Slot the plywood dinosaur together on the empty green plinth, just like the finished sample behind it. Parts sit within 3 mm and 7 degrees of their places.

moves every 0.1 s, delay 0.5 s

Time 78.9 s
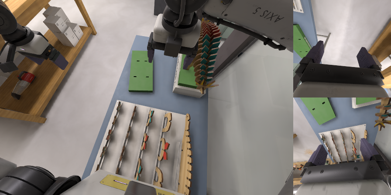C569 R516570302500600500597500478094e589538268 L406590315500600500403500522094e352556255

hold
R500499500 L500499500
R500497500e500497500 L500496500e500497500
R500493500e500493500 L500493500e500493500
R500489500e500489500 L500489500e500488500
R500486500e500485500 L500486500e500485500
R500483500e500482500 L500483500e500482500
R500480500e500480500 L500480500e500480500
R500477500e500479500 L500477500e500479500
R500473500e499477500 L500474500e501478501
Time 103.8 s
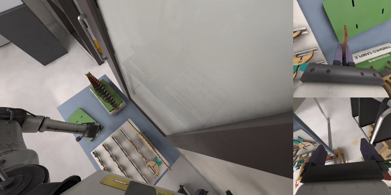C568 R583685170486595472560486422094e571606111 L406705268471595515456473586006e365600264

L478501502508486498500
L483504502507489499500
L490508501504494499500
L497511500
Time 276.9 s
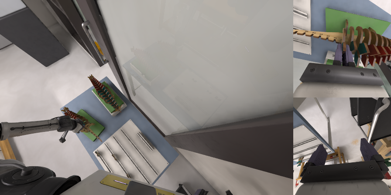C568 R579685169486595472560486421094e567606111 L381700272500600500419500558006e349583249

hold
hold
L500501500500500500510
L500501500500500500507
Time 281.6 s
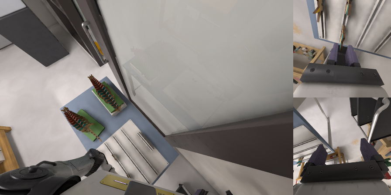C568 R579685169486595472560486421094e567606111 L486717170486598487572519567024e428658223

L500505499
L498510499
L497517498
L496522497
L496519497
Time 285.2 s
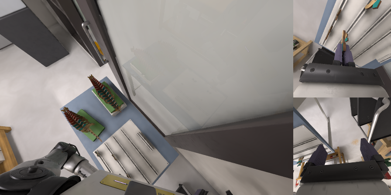C568 R579685169485595472560486421094e567606111 L455699191489599490534513593006e388644234

L462493533503482500500
L464493535503482500500
L465493537503482500500
L466493538503482500500
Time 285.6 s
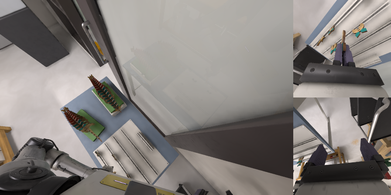C568 R579685169485595472560486421094e567606111 L439696202491599491512510599006e374632238

L467494538503482499500
L468494539503482499500
L470493540502482499500
L471493541502482499500
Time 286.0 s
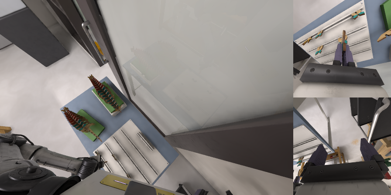C568 R579685169485595472560486421094e567606111 L422693219493600494482505598006e356608243

L471493542502482499500
L471494542502481499500
L472495543502482499500
L472496542502482499500
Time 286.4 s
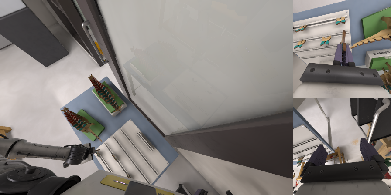C568 R579685169485595472560486421094e567606111 L410690233496600496460502591006e351594245

L473497541502482499500
L477504534502486499500
L484512524501490500500
L493515512
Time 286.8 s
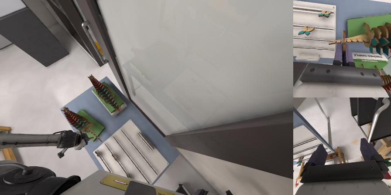C568 R579685169485595472560486421094e567606111 L398688251498600498436501577006e348579247

L498513503500498500500
L499508499
hold
hold
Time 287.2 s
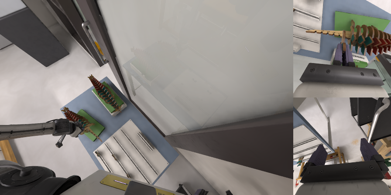C568 R579685169485595472560486421094e567606111 L387689268500600500419500559006e347574247

hold
L501507500500500500508
L501515500
L501516500
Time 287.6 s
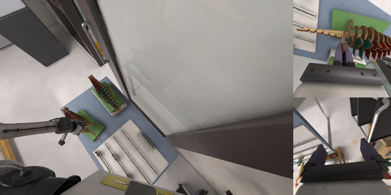C568 R579685169485595472560486421094e567606111 L386693269500600500418500558006e348577248

L500512500
L499510500
L500510499
L500510500
L500509500
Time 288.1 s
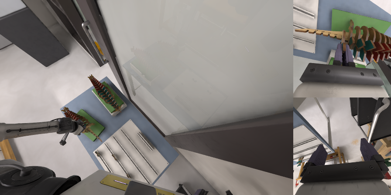C568 R579685169485595472560486421094e567606111 L386696269500600500418500558006e348580248

L500508500
L500507500
hold
hold
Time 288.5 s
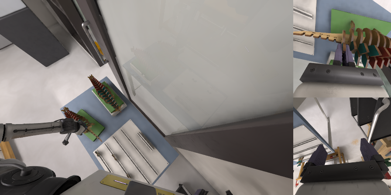C568 R579685169485595472560486421094e567606111 L386701269500600500418500558006e349585249

hold
L500500500500500500510
L500500500500500500507
hold
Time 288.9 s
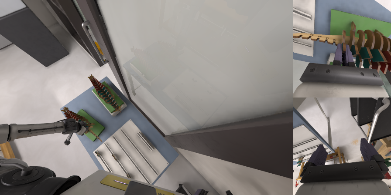C568 R579685169485595472560486421094e567606111 L386704269500600500418500558006e350587249

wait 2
L501496500
L501490500
L501479500
L501470499500501500500
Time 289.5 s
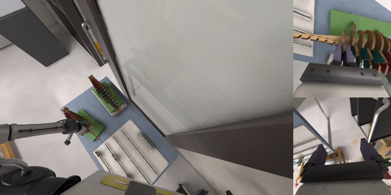C568 R579685169485595472560486421094e567606111 L386704269500600500418500558013e350587249

L506475494499506500500
L514487488499513501500
L520499483498518501500
L520504481498519501500
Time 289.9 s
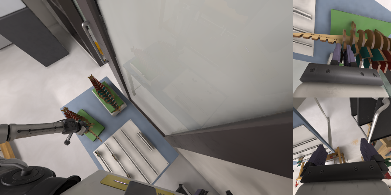C568 R579685169485595472560486421094e567606111 L386702269500600500418500558013e349584249

L520506481498519501500
L520507481498519501500
L520508482498519501500e506518505
L520508482498519501500
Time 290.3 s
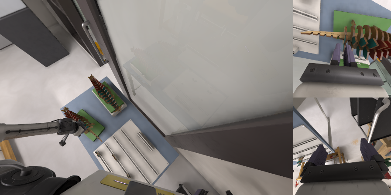C568 R579685169485595472560486421094e567606111 L390693265499600499426500568013e348580248

L520508483498519501500
L520508481497519501511
L520508481497519500500
L520508482498519500500
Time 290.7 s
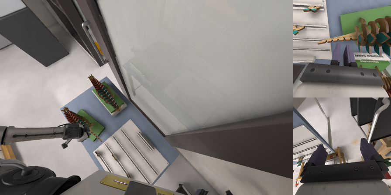C568 R579685169486595472560486421094e567606111 L398695258497600497445501584013e349585249

L520508482497518501500
L520508482497518501500
L520508483497519500500
L519509481497519500500
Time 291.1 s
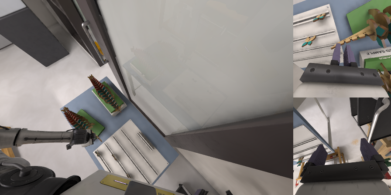C568 R579685169486595472560486421094e567606111 L407699250494600495474504597013e353596250

L520509482497519500500
L520509482497519500500
L520508483497518499500
L520509482496518499500e518522506
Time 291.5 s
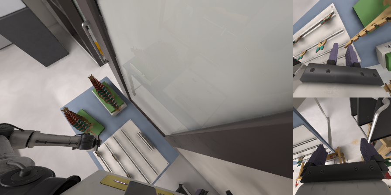C568 R579685169486595472560486421094e567606111 L415702243492599493498507600024e356603251

L520509481496519500500
L520510482496519500500
L520510482496518499500
L520511483496518499500
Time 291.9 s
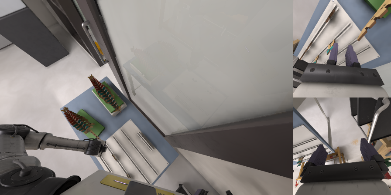C568 R579685169486595472560486421094e567606111 L424706234490599491529512595024e364615252

L518512484497517499500
L515514486497514499500
L509515491498509500500
L503514497
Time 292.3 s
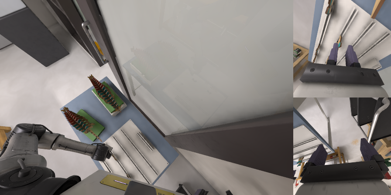C568 R579685169486595472560486421094e567606111 L431710227488599489551516584024e370622253

L500508499
L499503500
hold
hold
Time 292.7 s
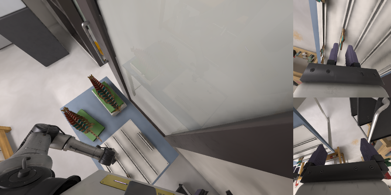C568 R579685169486595472560486421094e567606111 L439715221486598487570519569024e379631254

L499504500
L498509499
L498516497
L497520496
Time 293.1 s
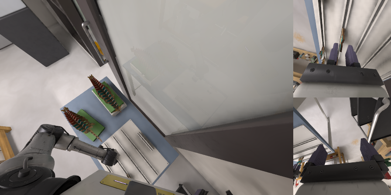C568 R579685169485595472560486421094e567606111 L440719220485598487572520566024e381633254

L497518497
L498512499
L499506500
L500502500
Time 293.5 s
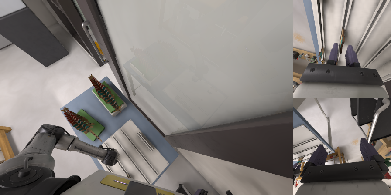C568 R579685169485595472560486421094e567606111 L439721220485598487572520566024e382633253

hold
L500500499500499499476
hold
L500500500500500500500
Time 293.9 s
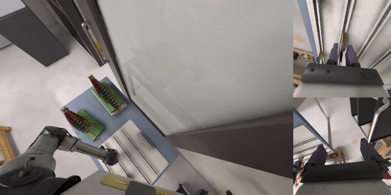C568 R579685169486595472560486421094e567606111 L438728219485598487572520566024e384636252

hold
hold
hold
hold
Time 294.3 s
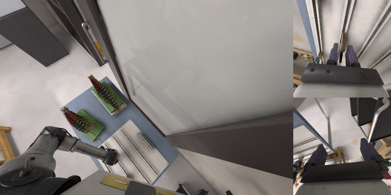C568 R579685169485595472560486421094e567606111 L438728218486598487572519567024e384636251

hold
hold
hold
L501495501
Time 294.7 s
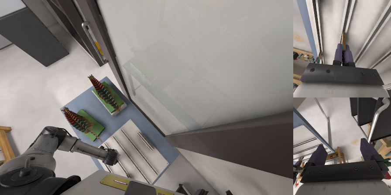C568 R579685169485595472560486421094e567606111 L438728218486598487572519567006e384636251

L502488502
L502478503
L501469504501498500500
L497459507501495501500e483481508
L493452510501491501500e478476508
L489454515502487501500
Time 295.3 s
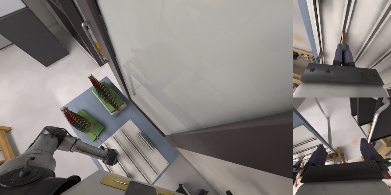C568 R579685169485595472560486421094e567606111 L438727219486598486572520567006e383635252

L485461516504484501500
L483469518504482501500
L483476517504481500500
L482483517504481500500
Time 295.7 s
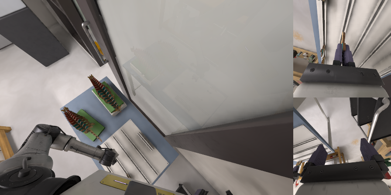C568 R579685169485595472560486421094e567606111 L438712221486598487568519570006e378631254

L482487517503482501500
L482489517503482501500
L482491517503481500500
L482493516503481500500
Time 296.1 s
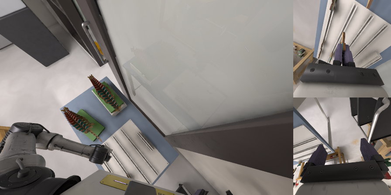C568 R579685169485595472560486421094e567606111 L431696229489599489547515587006e365616254

L482494516503482500500
L482495516503482500500
L481496516503482500500
L482496516503482500500
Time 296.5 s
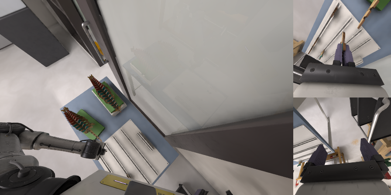C568 R579685169485595472560486421094e567606111 L424691236491599491521511597006e358605252

L482495516503482500500
L482495516503481500500
L482496517503481499500
L482496517502482499500
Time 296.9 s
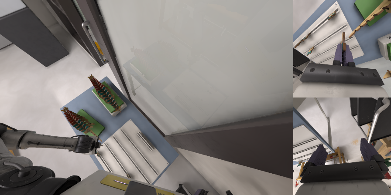C568 R579685169485595472560486421094e567606111 L417689242493599493498507600006e354597251

L481496516502482499500
L482496516502481499500
L482497516502481499500
L482498516502482499500
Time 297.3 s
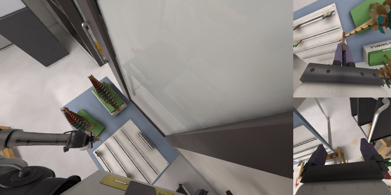C568 R579685169485595472560486421094e567606111 L409687250495600496467503594006e350586249

L482499516502482499500
L482500516502482499500
L483503516501482499500
L487513512501487499500
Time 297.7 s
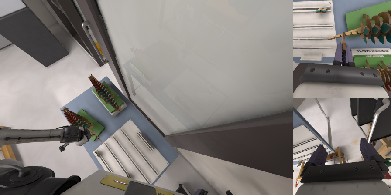C568 R579685169485595472560486421094e567606111 L402685256497600497446501584006e348580248

L492521507501492500500
L497521502500496500500
L499515501
L500508500
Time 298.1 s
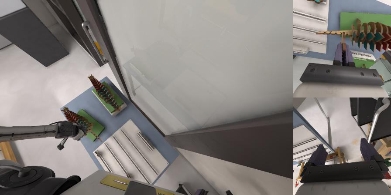C568 R579685169485595472560486421094e567606111 L393685263500600499423500564006e347574247

hold
hold
hold
L500508500500500500508
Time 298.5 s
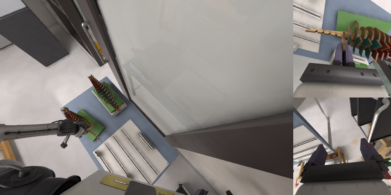C568 R579685169486595472560486421094e567606111 L391692265500600500418500558006e348578248

L500515500501500500500
L501516500
L500512500
L499510500
L500509500
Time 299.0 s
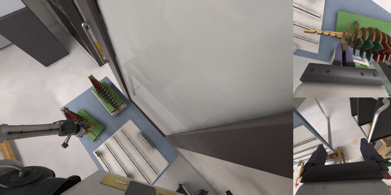C568 R579685169485595472560486421094e567606111 L391694265500600500418500558006e348580249

L500509500
L500509500
L500508500
L500507500
